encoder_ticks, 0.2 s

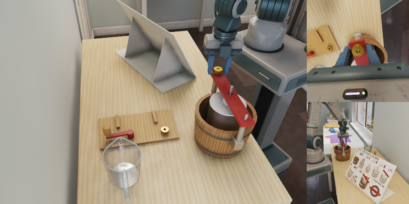R joints -38 12 -22 133 8 36 129, 390 109 223, 0 0 -100, -88 48 0, 42. Torso joints 595. Base. Camera 927 646 724, -36 -66 -66, -88 48 0
1612,2189,1799,3561,2137,2455,3520,42,595,0,0,2048

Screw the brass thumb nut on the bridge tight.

1666,2185,1859,3561,2114,2453,3225,42,595,0,0,2048
